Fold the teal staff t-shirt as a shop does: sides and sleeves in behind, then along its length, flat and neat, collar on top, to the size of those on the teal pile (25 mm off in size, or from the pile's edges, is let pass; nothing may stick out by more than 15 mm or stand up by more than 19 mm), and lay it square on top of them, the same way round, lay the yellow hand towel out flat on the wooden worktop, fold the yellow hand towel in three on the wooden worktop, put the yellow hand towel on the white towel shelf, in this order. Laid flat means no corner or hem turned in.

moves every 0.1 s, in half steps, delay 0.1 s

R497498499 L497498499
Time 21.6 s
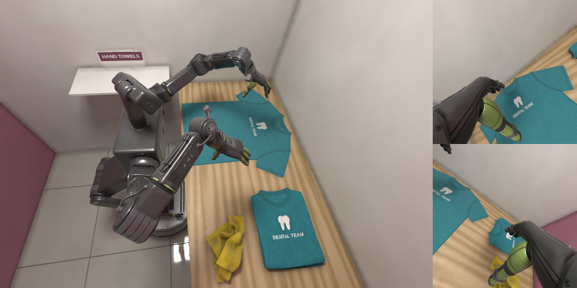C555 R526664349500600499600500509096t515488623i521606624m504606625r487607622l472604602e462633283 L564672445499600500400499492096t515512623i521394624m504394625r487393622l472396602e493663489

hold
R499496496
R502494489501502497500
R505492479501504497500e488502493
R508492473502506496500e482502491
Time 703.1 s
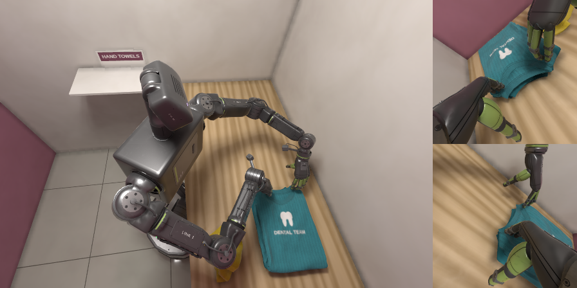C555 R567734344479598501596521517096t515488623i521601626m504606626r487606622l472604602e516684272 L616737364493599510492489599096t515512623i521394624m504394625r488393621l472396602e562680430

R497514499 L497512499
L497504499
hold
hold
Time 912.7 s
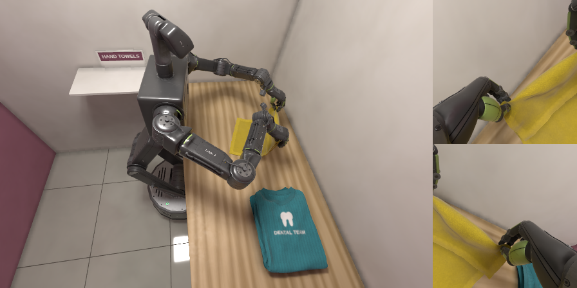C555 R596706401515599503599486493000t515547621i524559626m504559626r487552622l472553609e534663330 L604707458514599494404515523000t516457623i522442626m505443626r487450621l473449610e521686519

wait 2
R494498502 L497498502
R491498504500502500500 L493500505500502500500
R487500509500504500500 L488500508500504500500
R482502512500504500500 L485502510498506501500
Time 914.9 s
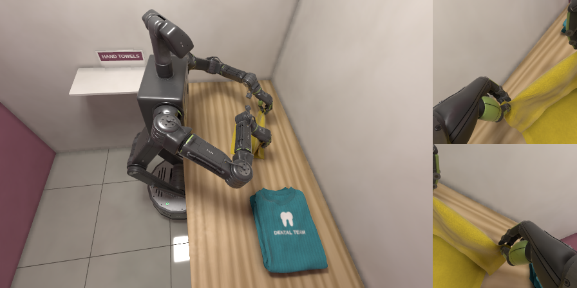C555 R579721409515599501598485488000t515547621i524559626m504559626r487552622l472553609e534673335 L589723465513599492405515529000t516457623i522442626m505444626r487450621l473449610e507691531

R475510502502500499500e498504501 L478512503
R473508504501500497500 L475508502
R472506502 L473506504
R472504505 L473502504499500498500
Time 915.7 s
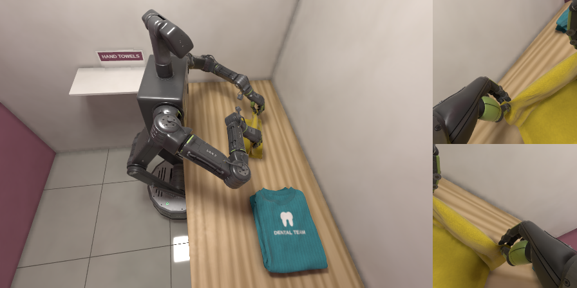C555 R568725411518598501598483488000t515547621i524559626m504559626r487552622l472553609e533677337 L579726468515599491406517529000t516457623i522442626m505444626r487450621l473449610e498692536

R473508504 L475508502
R473510504e501506509 L475510502499500498500
R473512504499500498500 L476512504
R475512502 L478512503
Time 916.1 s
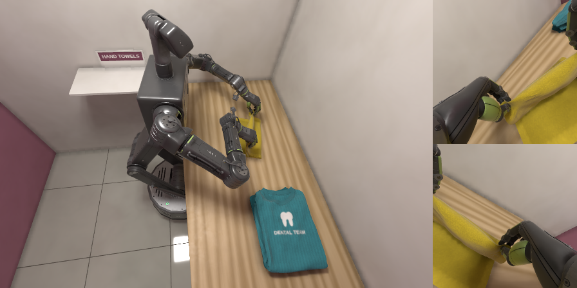C555 R563727412518598501598482488000t515547621i524559626m504559626r487552622l472553609e533679338 L574729469516598491406518529000t516457623i522442626m505444626r487450621l473449610e493692538

R479512502 L479510502
R482510502 L482510502
R484508501502500499500 L488506501499500498500
R488504501 L492504498
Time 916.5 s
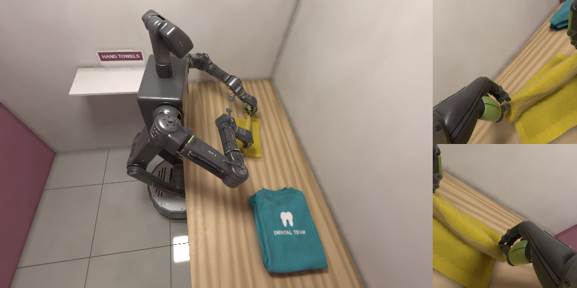C555 R559730413518598501598482488000t515547621i524559626m504559626r487552622l472553609e532682340 L570732469516598491406518529000t516457623i522442626m505444626r487450621l473449610e490692540

L494500499
hold
hold
hold
hold
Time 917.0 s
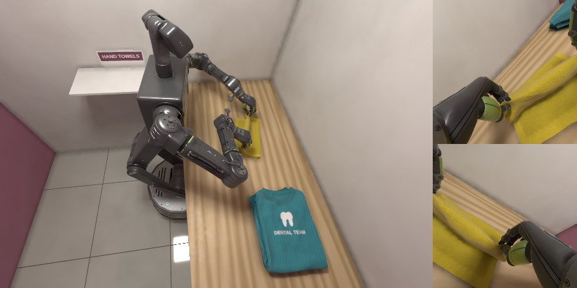C555 R558731413519598501597481488000t515547621i524559626m504559626r487552622l472553609e532682340 L570732470517598490406519529000t516457623i522442626m505444626r487450621l473449610e489692540

R496500498499500498500 L496498498501500497500
R493500497498500494500 L496500498501500494500
R492502498499500491500 L496502501500500493500
R489502498499500491500 L496502501498500489500
R486504497499500488500 L494502502497500488500
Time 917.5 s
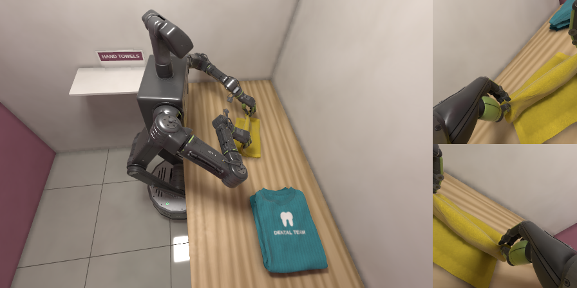C555 R557731413524597500596476488000t515547621i524559626m504559626r487552622l472553609e532684341 L570733470522597490407524529000t516457623i522442626m505443626r487450621l473449610e487693540

R486506497498500487500 L494502502497500488500
R487506499497500485500e502508513 L494504502495500486500
R486506497497500485500e502506513 L493506500497500485500
R486506497499500484500 L491506501497500485500
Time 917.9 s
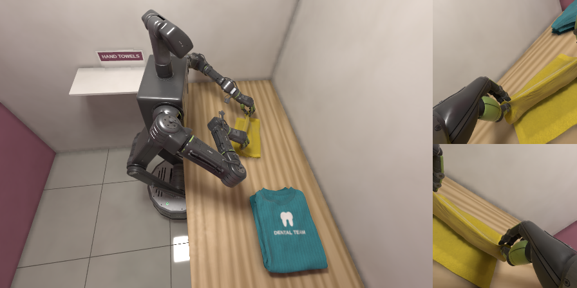C555 R555733413533594499594467488000t515547621i524559626m504559626r487552622l472553609e532686343 L569734470530594487410533528000t516457623i522441626m505443626r487450621l473449610e481694541

R486508497500500486500 L492504503495500486500
R489506498499500488500 L492506503497500488500
R492504498498500489500 L494504502498500489500
R493504497499500491500 L496504501497500492500m500514493
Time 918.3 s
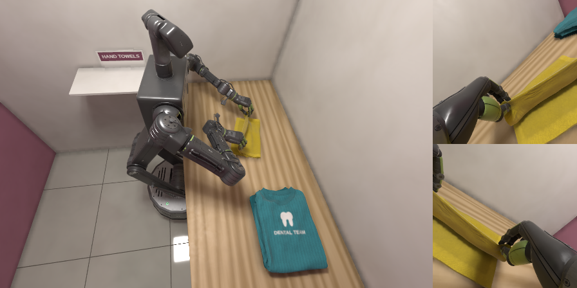C555 R553734413543590498589457489000t515547621i524559626m504560626r487552622l472553609e531688345 L568736471540590485414543527000t516456623i523441627m505443626r487450621l473449610e475696541

R495502496 L496502501498500494500
R495500496501500497500
R498500497
hold
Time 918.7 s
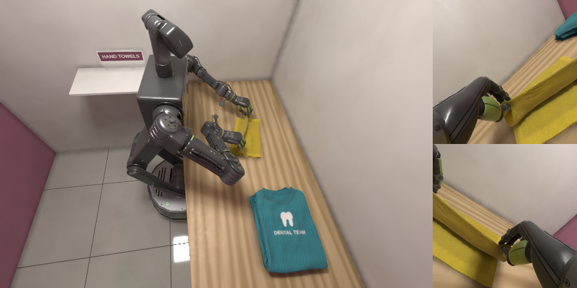C555 R552735413546589498588454489000t515547621i524559626m504560626r487552622l472553609e531689346 L567736471542589484415545526000t516456623i523441627m505443626r487450621l473449610e473697541

hold
R501494497 L502494499
R505488497499500503500 L504490499
R509484496 L506484498501500502500
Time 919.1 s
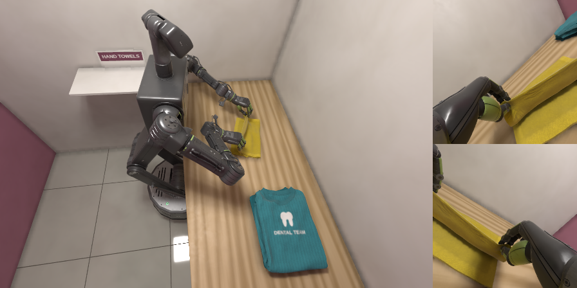C555 R553734413546589498588454489000t515547621i524559626m504560626r487552622l472553609e531689345 L568736471542589484415545526000t516456623i523441627m505443626r487450621l473449610e474697541

R511480495501500504500 L507480500502500503500
R515476494501500504500 L512476499502500506500
R520474494499500506500 L515474497502500506500
R521474495500500507500e511472488 L517472496502500506500
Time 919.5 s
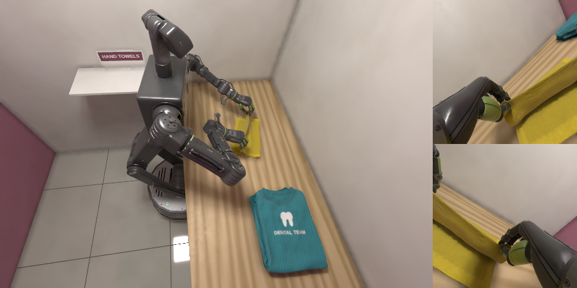C555 R557730412542591498590458489000t515547621i524559626m504560626r487552622l472553609e532685343 L571731471539591484413542527000t516456623i523441627m505443626r487450621l473449610e479695541

R520474494502500506500 L517472496503500505500
R522474493502500506500 L517474496503500505500
R522476493500500507500 L517474496501500504500
R523474494 L519474496501500504500
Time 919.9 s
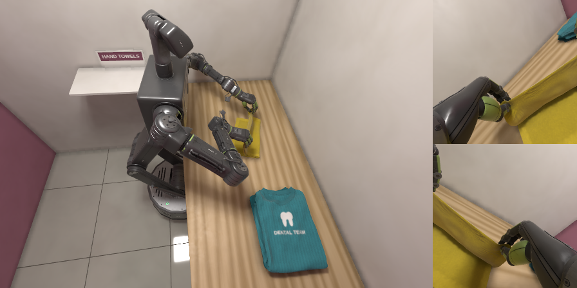C555 R561725412537593498592463489000t515547621i524559626m504560626r487552622l472553609e534680340 L575726470535592486412538527000t516457623i523441626m505443626r487450621l473449610e485693541

R523476494501500504500 L521476495502500506500e533484499
R524476493501500504500 L521476495e534486496
R524476493501500504500 L524474496502500503500e530492494
R523476491501500504500 L524476496503500505500
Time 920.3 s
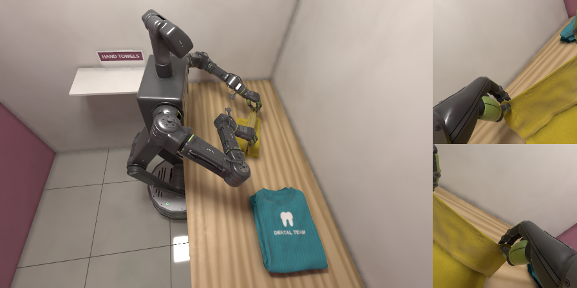C555 R566721411535594499593465489000t515547621i524559626m504560626r487552622l472553609e534676338 L579722469533594486411535528000t516457623i523441626m505443626r487450621l473449610e491690540

R526476492501500504500 L524476496503500505500
R526478492501502504500 L524478493501500504500
R524480493501500504500e503478491 L527478494501500504500
R524480493501500504500e503476491 L527480494502500503500
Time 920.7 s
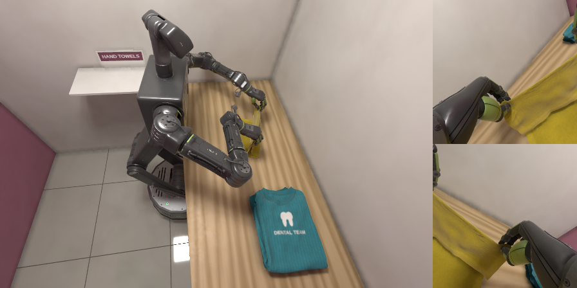C555 R572716410531595499594469488000t515547621i524559626m504559626r487552622l472553609e535672336 L585718468529595487409531528000t516457623i523441626m505443626r487450621l473449610e498689537

R526480492501500504500 L525480495502500503500
R526482492501500504500 L525482495501500504500
R526484492501500504500 L527484494501500504500
R529484492501500504500 L530484494502500503500
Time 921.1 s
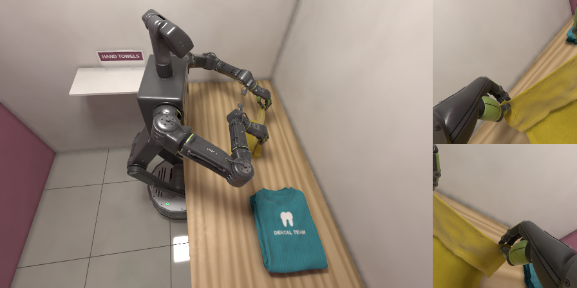C555 R578713409528596499595473488000t515547621i524559626m504559626r487552622l472553609e535669335 L591714467526596488408528529000t516457623i523441626m505443626r487450621l473449610e504688534

R532484490 L533482495502500503500
R532484490501500504500 L534482494502500503500
R532486490 L536484492502500503500
R532486490499500503500 L534486494
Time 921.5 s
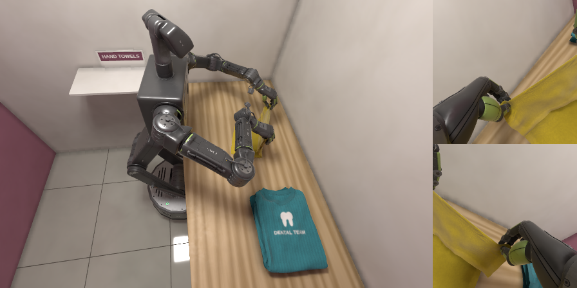C555 R585710407524597500596476488000t515547621i524559626m504559626r487552622l472553609e535666334 L598711466523597490408525529000t516457623i523441626m505443626r487450621l473449610e512686529

R530488491501500504500 L530488494499498503500
R524488493e504486502 L527490496501498504500
R518492495501500502500 L522492497502500503500
R512502497 L513500498
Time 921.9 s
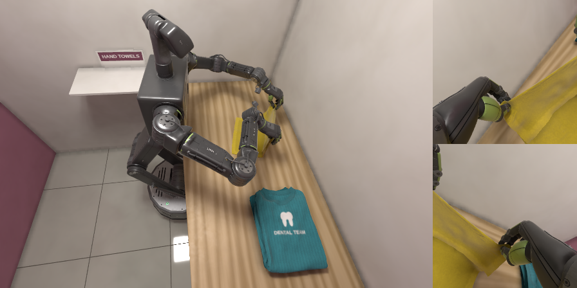C555 R591708406522598500597479488000t515547621i524559626m504559626r487552622l472553609e536664334 L606709464519598490407521529000t516457623i523442626m505443626r487450621l473449610e517685525

R508508497501500502500 L507508500
R502518496 L503518501
R501522497 L502522499
R501522497 L500520500
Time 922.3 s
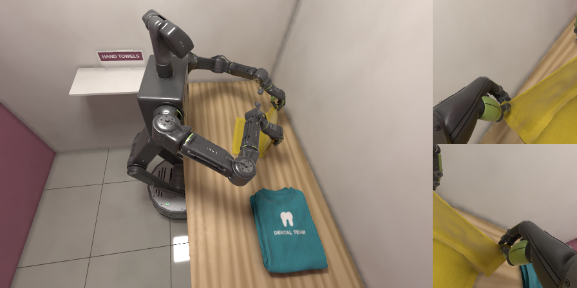C555 R593711406521598501597480488000t515547621i524559626m504559626r487552622l472553609e536666335 L607712464519598490407521529000t516457623i523442626m505443626r487450621l473449610e517686524

R499516498 L498516501
R498508497
hold
hold
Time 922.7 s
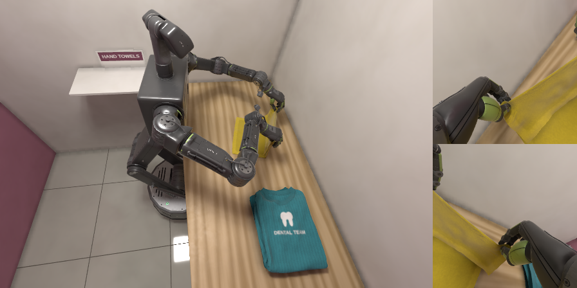C555 R593714406521598501597479488000t515547621i524559626m504559626r487552622l472553609e535667335 L607715464519598491407521529000t516457623i523442626m505443626r487450621l473449610e517687524

hold
L498500501
hold
hold
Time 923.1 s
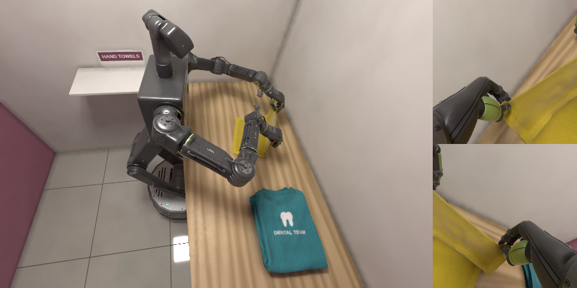C555 R593714406521598501597479488000t515547621i524559626m504559626r487552622l472553609e535667335 L607715464520598491407521529000t516457623i523442626m505443626r487450621l473449610e517687524

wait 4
R499500498 L498498501
R501500502 L501498504 B498498500
R503498505 L506496508 B497496500
R505496507 L507496510500500500500 B495495501
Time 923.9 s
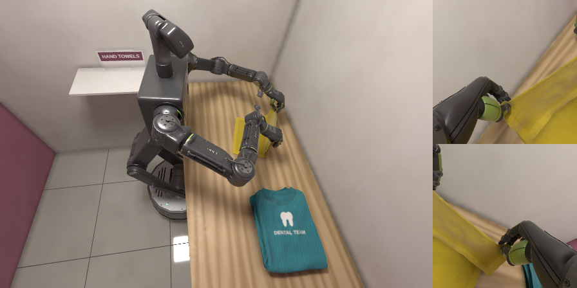C555 R593714406521598501597480488000t515547621i524559626m504559626r487552622l472553609e535667335 L608715464519598490407521529000t516457623i523442626m505443626r487450621l473449610e516687523

R508498509 L508496512 B494493501
R511498512 L511498517 B493492501
R513498515 L515498519 B492491501
R517498515499502498500 L517498518 B491490501
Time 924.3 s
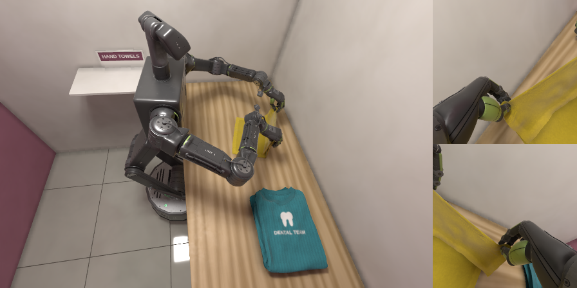C555 R593714406521598501597480488000t515547621i524559626m504559626r487552622l472553609e534668336 L607715465519598490407521529000t516457623i523442626m505443626r487450621l473449610e513686520

R517498518e512494528 L519496521 B490489501
R517498518 L519496521 B490488501
R518496519 L517498522 B490488501
R518498519 L519498521 B490489501
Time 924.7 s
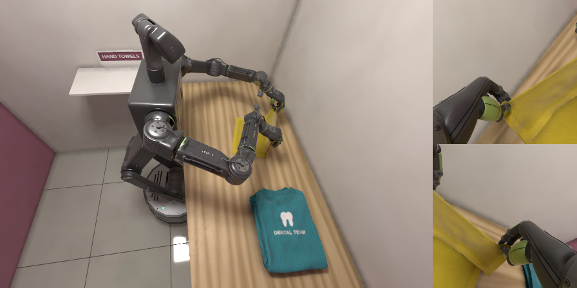C555 R593714406521598501597479488000t515547621i524559626m504559626r487552622l472553609e532667336 L607715464519598490407521529000t516457623i523442626m505443626r487450621l473449610e510685515

R517498518 L519496521 B490489501
R517498518 L516496520500502500500 B490490501
R515498514500502500500 L515498519 B491491501
R512498514 L514498517 B493492501
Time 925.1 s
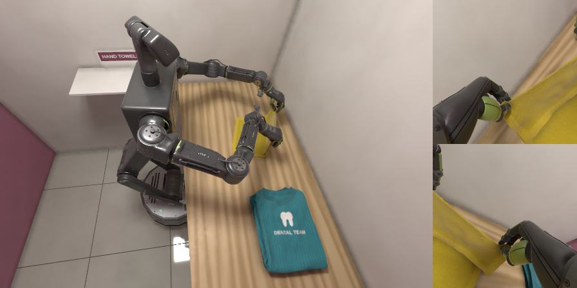C555 R593714406521598501597479488000t515547621i524559626m504559626r487552622l472553609e529667337 L607715464519598490407521529000t516457623i523442626m505443626r487450621l473449610e507683509

R511498512 L510496515 B494492501
R508500509 L510496510 B495494500
R505498504 L506498508 B496496500
hold
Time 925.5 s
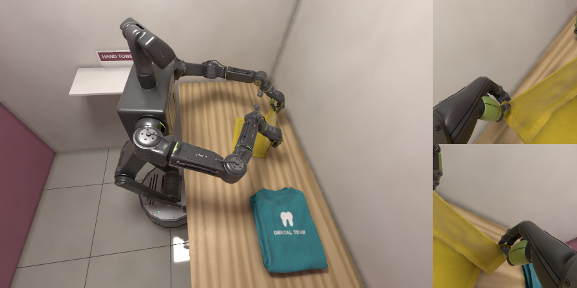C555 R593714406521598501597479488000t515547621i524559626m504559626r487552622l472553609e528667338 L607715464519598490407521529000t516457623i523442626m505443626r487450621l473449610e506683506

R498498501
L499498503
hold
hold
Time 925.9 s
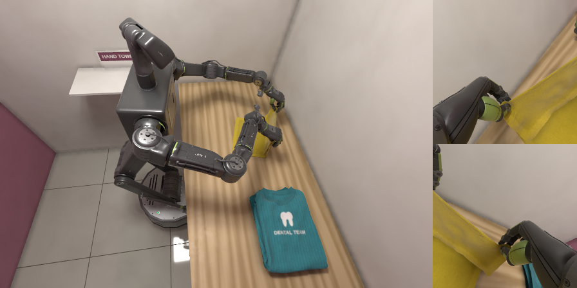C555 R593714407521598500597479488000t515547621i524559626m504559626r487552622l472553609e528667338 L607715465519598490407521529000t516457623i523442626m505443626r487450621l473449610e506683506

hold
hold
hold
hold
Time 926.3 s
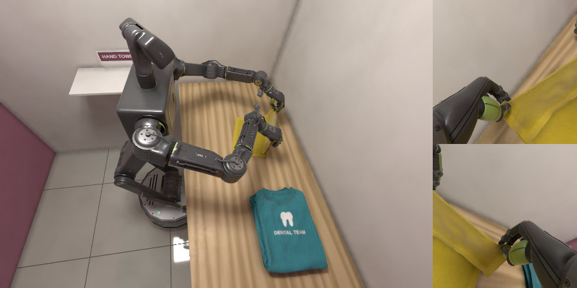C555 R593714406521598501597479488000t515547621i524559626m504559626r487552622l472553609e528667338 L607715464519598490407521529000t516457623i523442626m505443626r487450621l473449610e506683506

R499498498 L499498498
hold
L496496498
hold
